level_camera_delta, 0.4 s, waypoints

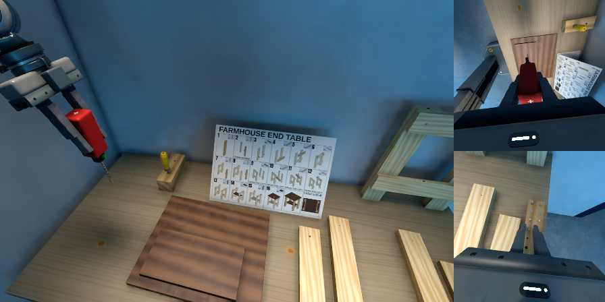R 843 730 272, 10 87 49, 98 0 -20, 19. L -305 308 399, 31 95 -6, 19 0 98, 42. Base. Head 11 40. Camera 818, 0 65 76, 100 0 0

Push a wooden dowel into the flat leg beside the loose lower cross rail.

R503532512500500500500 L500499501500500500490 B500500500 E500501
